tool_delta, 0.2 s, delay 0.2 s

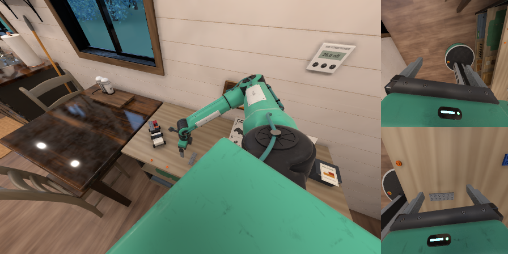R -33 715 446, 0 100 1, 28 -1 96, 110. L -501 296 -112, 0 100 0, 70 0 72, 110. Base. Head -46 49. Camera 796, 0 75 66, 100 0 0

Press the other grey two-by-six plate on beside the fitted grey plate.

R443480530500500513500 L500500500 B500500500
